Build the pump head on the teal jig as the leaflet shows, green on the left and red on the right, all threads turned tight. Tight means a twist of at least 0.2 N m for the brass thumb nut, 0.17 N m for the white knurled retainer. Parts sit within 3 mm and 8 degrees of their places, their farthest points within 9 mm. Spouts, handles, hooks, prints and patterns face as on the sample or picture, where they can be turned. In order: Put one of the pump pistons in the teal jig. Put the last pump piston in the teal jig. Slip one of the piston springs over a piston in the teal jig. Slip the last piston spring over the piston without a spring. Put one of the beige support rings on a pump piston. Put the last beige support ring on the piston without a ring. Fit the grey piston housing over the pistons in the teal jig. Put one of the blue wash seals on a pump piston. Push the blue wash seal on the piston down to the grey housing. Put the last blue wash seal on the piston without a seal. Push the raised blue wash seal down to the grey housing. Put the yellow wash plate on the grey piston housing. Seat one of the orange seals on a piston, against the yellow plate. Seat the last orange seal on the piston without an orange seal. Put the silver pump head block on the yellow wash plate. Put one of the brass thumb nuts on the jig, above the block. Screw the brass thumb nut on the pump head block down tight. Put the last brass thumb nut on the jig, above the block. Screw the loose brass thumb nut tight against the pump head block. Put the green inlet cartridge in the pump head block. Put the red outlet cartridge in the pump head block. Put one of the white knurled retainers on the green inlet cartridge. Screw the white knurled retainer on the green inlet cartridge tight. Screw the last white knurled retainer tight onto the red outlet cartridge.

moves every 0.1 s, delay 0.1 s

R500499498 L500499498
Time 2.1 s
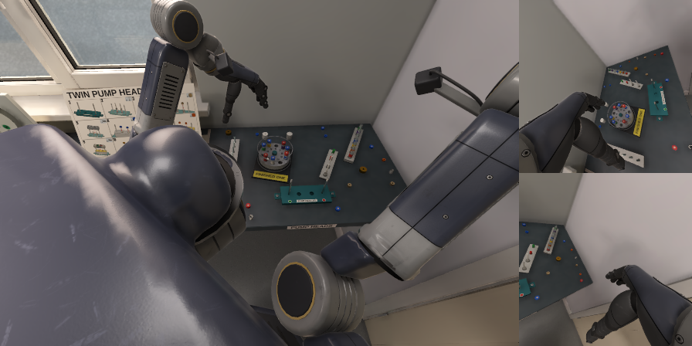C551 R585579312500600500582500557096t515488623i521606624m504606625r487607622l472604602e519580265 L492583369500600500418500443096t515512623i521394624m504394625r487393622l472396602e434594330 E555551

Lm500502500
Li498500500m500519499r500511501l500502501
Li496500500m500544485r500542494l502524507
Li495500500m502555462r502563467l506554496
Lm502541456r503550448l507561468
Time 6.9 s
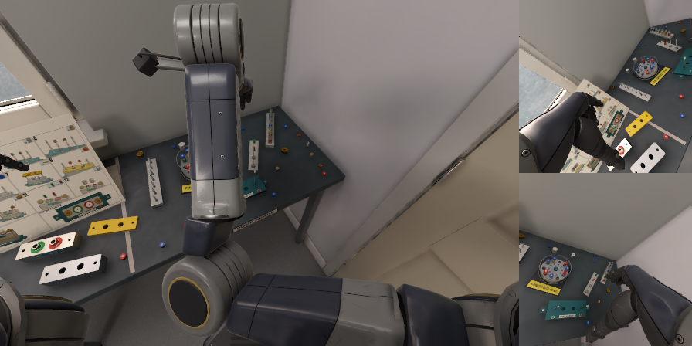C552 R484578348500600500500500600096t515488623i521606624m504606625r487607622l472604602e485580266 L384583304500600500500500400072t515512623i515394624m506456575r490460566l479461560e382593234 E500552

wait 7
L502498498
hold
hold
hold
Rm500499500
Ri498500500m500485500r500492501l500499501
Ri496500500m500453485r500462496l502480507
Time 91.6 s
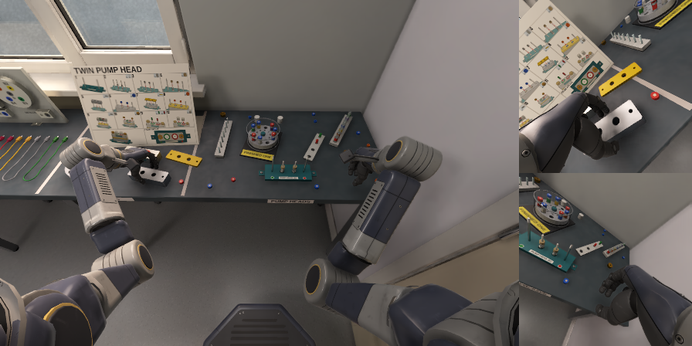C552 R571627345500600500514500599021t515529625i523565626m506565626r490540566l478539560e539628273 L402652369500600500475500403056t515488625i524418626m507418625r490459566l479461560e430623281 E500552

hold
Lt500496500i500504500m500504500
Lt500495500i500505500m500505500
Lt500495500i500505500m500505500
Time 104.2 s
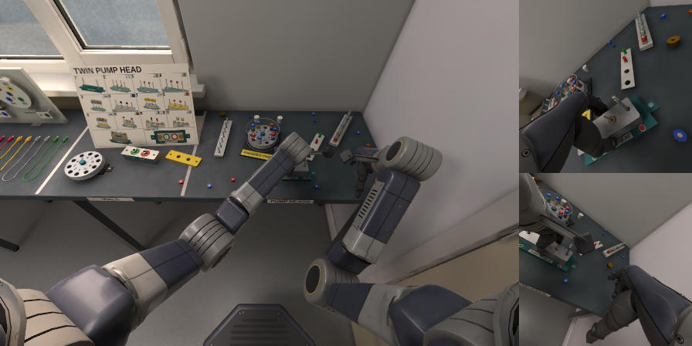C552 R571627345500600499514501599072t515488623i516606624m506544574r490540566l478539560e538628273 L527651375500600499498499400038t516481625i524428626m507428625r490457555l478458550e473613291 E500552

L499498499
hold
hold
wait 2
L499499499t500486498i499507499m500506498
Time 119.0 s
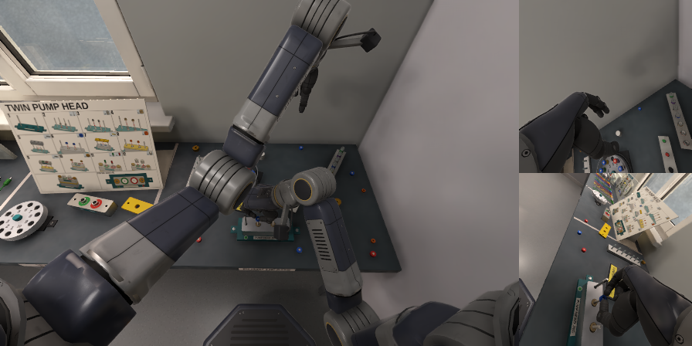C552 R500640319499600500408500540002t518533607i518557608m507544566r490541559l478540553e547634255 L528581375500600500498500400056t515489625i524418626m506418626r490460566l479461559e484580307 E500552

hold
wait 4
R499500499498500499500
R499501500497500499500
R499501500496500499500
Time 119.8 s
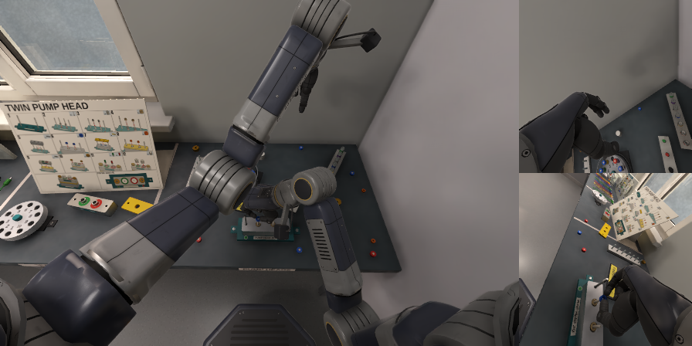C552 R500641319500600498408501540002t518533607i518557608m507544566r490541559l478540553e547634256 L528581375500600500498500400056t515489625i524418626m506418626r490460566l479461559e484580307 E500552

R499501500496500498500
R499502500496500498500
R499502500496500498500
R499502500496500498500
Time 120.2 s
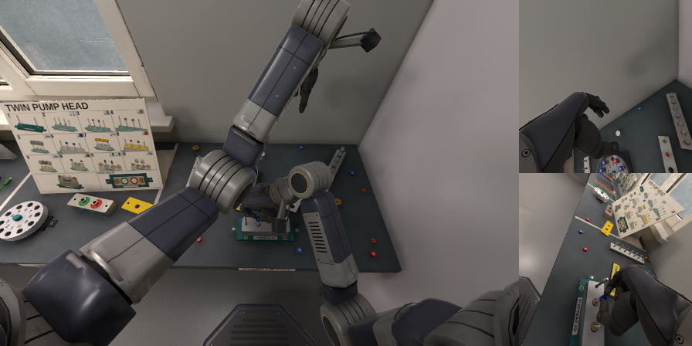C552 R499641319502600492408506540002t518533607i518557608m507544566r490541559l478540553e546633259 L528581375500600500498500400056t515489625i524418626m506418626r490460566l479461559e484580307 E500552

R499503500497500499500t502503499r500501499
R499505499498500499500
R500505499
R500504499
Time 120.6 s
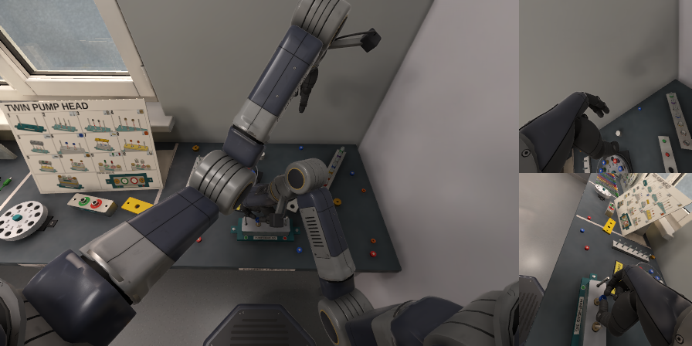C552 R499643320504599488409509539002t519533607i518557608m507544566r490542558l478540553e545633260 L528581375500600500498500400056t515489625i524418626m506418626r490460566l479461559e484580307 E500552

R500502499
hold
hold
Rt499502499i500498499
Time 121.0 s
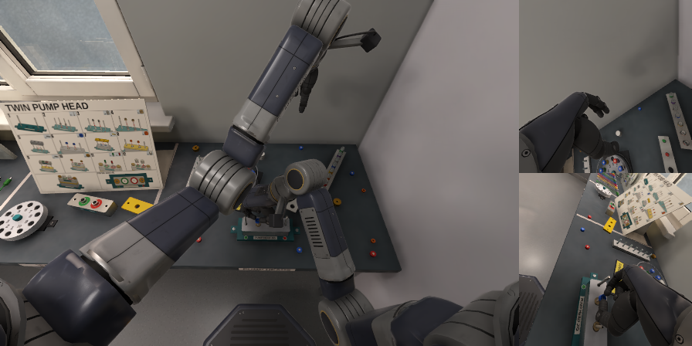C552 R499644320504599488409509539002t519533607i518556608m507544566r490542558l478540553e545633260 L528581375500600500498500400056t515489625i524418626m506418626r490460566l479461559e484580307 E500552

Rt499500500i500499500
Rt500498500i500502500
Rt501497500i500503500
Rt500495501i499505500
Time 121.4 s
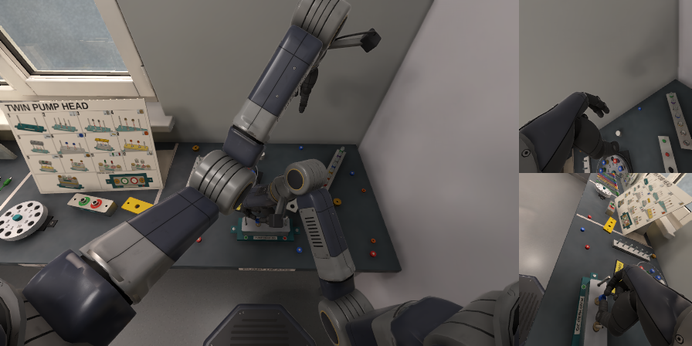C552 R499644320504599488409509539003t519533607i518557608m507544566r490542558l478540553e545633260 L528581375500600500498500400056t515489625i524418626m506418626r490460566l479461559e484580307 E500552

Rt500497500i499506500m500500502r500500502l500500502
Rt499499500m500500505r500498503
Rt499501499m500500506r500497504
R500497499501500501500m500500505r500498504l500500502
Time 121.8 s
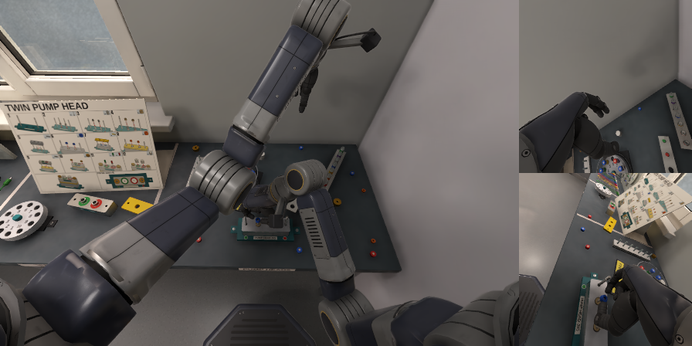C552 R499644320504599488409509539010t519529607i518564608m507544569r490541561l478540555e545633259 L528581375500600500498500400056t515489625i524418626m506418626r490460566l479461559e484580307 E500552

R500494499503500501500t499501500m499500504r500500502
R500494498505500501500r500500502l500500502
R500497498506500502500r500500502l500500502
R501499498506500502500
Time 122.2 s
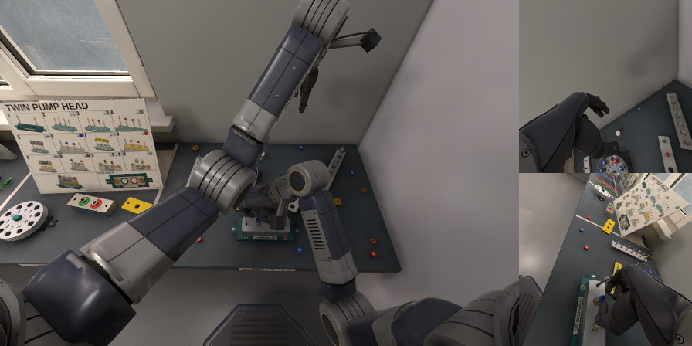C552 R500642320503600493408505540009t518530607i518564608m506543574r490540564l478540557e546634257 L528581375500600500498500400056t515489625i524418626m506418626r490460566l479461559e484580307 E500552

R501499498506501502500r500501502l501499502
R501500498504501502500
R500500499
hold
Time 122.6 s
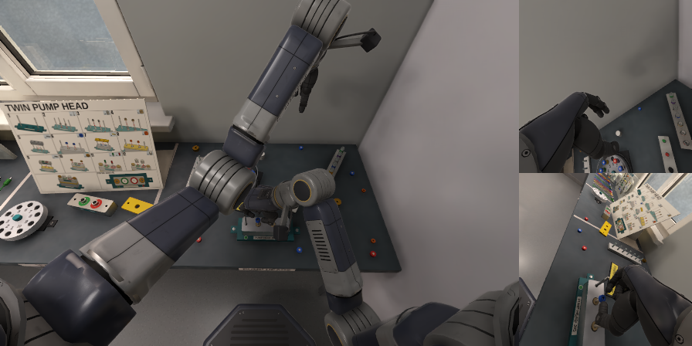C552 R500642319500600500409500541009t518530607i518564608m506543574r491540566l479539559e548634253 L528581375500600500498500400056t515489625i524418626m506418626r490460566l479461559e484580307 E500552

hold
Rt500505500i501495500
hold
Ri501494500
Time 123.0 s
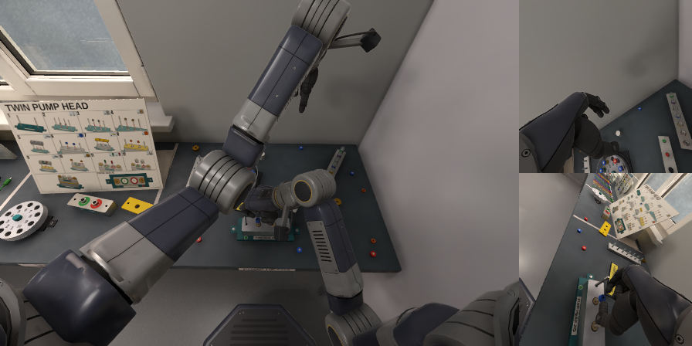C552 R500642320500600500409500541004t518533607i518561608m506543574r491540566l479539559e548634254 L528581375500600500498500400056t515489625i524418626m506418626r490460566l479461559e484580307 E500552

Ri500496500
hold
Rt500502499
Rt500499499i500499499
Rt500501498i501496498m500500499r500500499
Rt500501500i500499499m500500501r499500500
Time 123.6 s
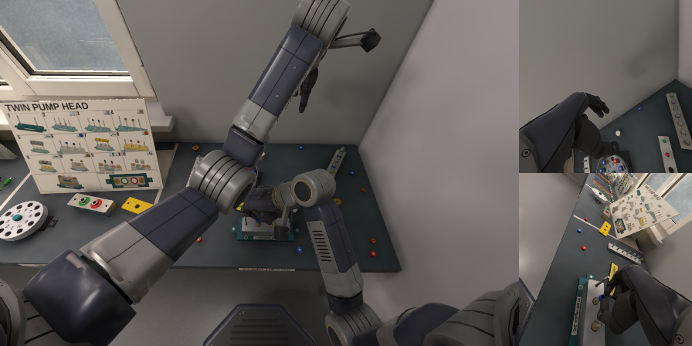C552 R500642320500600500409500541000t518536605i519556607m506543573r491540566l479539559e548634254 L528581375500600500498500400056t515489625i524418626m506418626r490460566l479461559e484580307 E500552

Rt500502499i500497499m501500500r499500499
R499502499t501506498i501495498m500500497r500500497l500500498
R499507499t500499500i500499500m500501500r501500500l500500501
R500510499t499500501i499503501m500500501r500500501l500500501
R500511499t499498502
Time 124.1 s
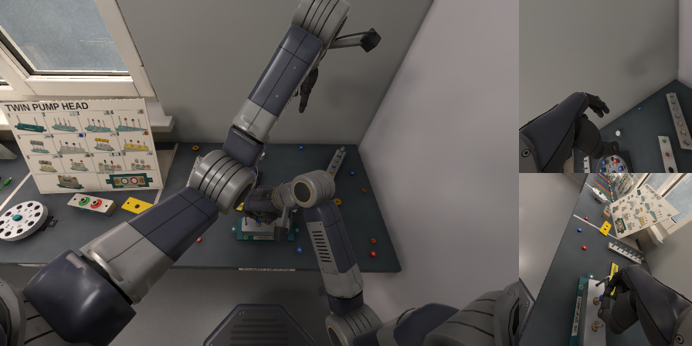C552 R500643320500600500409500541000t518539604i519553606m506543572r490540564l479539558e548634253 L528581375500600500498500400056t515489625i524418626m506418626r490460566l479461559e484580307 E500552

R500513499i499504502m500500501
R500513499t500498502i499503502
R500513499t500498502i499503502
R500513499t500499502
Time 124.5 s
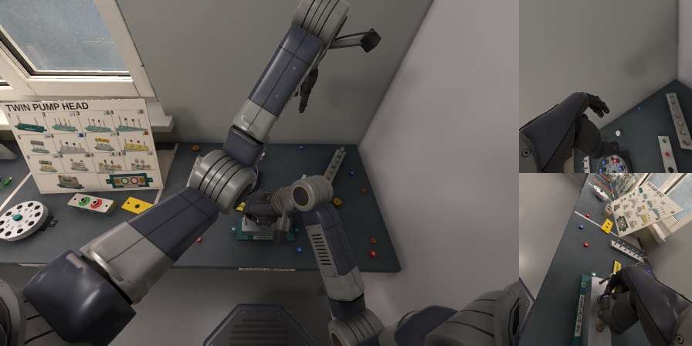C552 R500648320499600500409499541000t517538605i519556607m506543574r490540566l479539560e550635250 L528581375500600500498500400056t515489625i524418626m506418626r490460566l479461559e484580307 E500552

R500511498t500499502i499503502
Rt500500501i500501501
Rt501503500i501497500m500500498r500500498l500500498
Rt501507498i501494498m500500497r500500497
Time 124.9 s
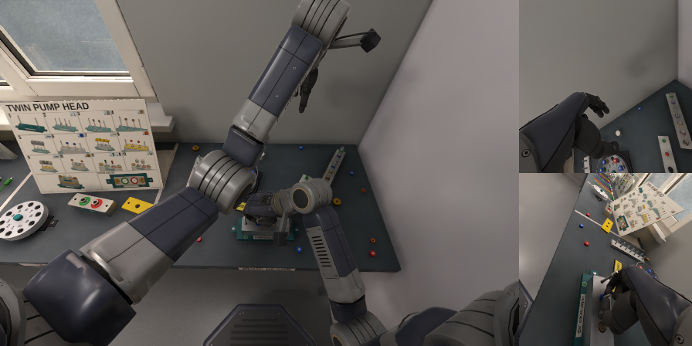C552 R500649320499600501409498541000t517538604i519556605m506544574r490540566l479539560e550635250 L528581375500600500498500400056t515489625i524418626m506418626r490460566l479461559e484580308 E500552

Rt501509496i501492497m500500497l501500497
R500509498t502509497m500500497r500500497
Rm500500497r500500497l501501498
Rm500500497l501500498 Lt500501500i499498500m500503499
Rm500500497r500500497l500500498 Lt500508501i497490501m499517491
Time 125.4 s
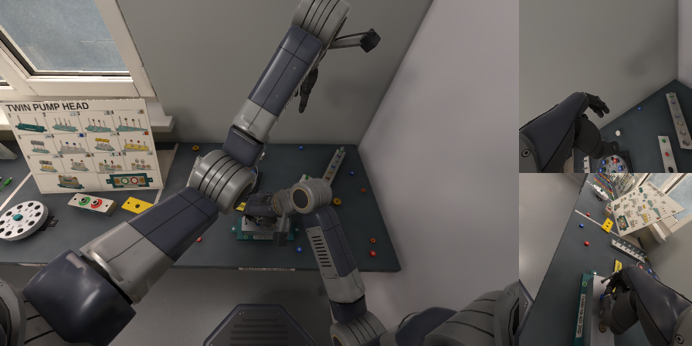C552 R500649320499600501409498541000t517539603i519555605m507544569r490540561l479540556e550635250 L528581375500600500498500400056t515489625i524418626m506418626r490460566l479461559e484580308 E500552

Lt500516500i494482500m499529476
Rm500500497r500501497l500500498 Lt500520498i494481498m500532461
Lt501515498i495487497m501519460
Rm500500497r500501498l500501498 Lt500509498m501508474
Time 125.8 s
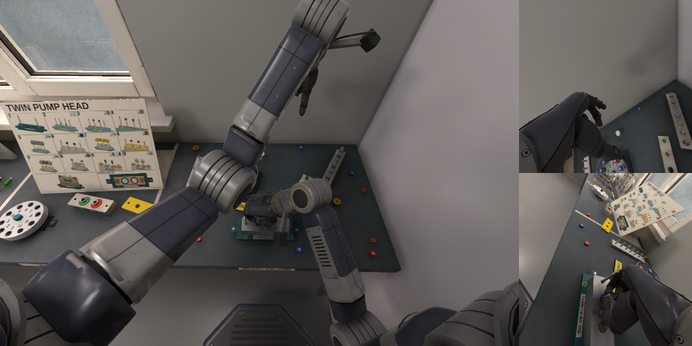C552 R500649320499600501409499541000t517539603i519555605m507544566r490540558l479540553e550635250 L528581375500600500498500400066t515507624i517398625m505453593r490460566l479461559e484580307 E500552

Lt500503499m501501490
Lm500501497
R499500500500500500500m500501499r500501499l500501499
hold
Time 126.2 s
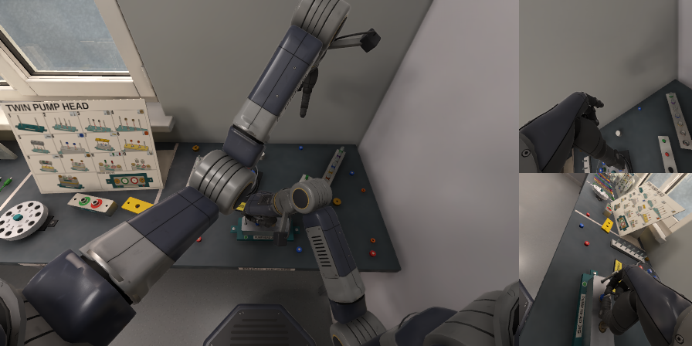C552 R500649320499600501409499541000t517539604i519555605m507544563r490541557l478541552e550635250 L528581375500600500498500400071t515512623i516396624m506456575r490460566l479461559e484580307 E500552

hold
Rt501509496i501492496r499502499
R499499499
hold
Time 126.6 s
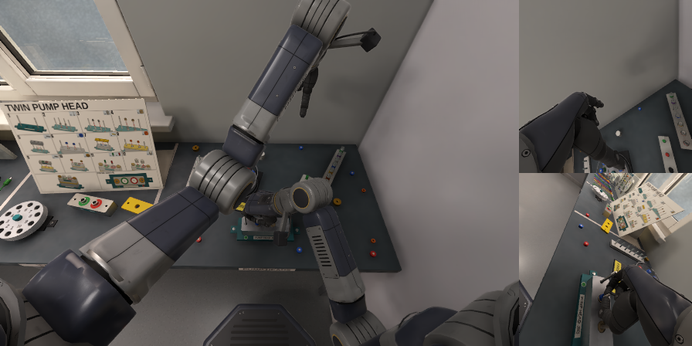C552 R500649320498600501409498541000t518539605i519555606m507545563r490542556l478542551e550635250 L528581375500600500498500400071t515512623i516396624m506457574r490460566l479461559e484580307 E500552

Rt501509495i502491495
L499500499
hold
Rt501505497i501495497 L496503500t500488501i499507501
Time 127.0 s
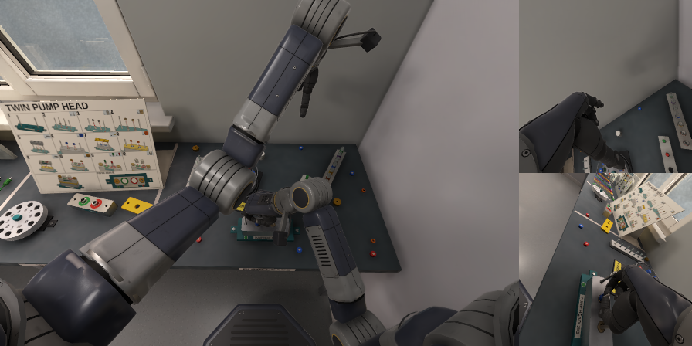C552 R500649320499600501409498541000t517539605i520554607m507545563r490543556l478542551e550635250 L528581375500600500498500400071t515512623i516396624m506457574r490460566l479461559e484580307 E500552

Rt500501500i499499500 L490509503500502500500t500484500i499512501
Rt500499500i499501500 L483517506500503500500t500485497i500512500
Rt500497500i499503500 L476525509500504500500t500488491
R500499499t500496501i499504500 L470532512500506500500t501488484i500509488
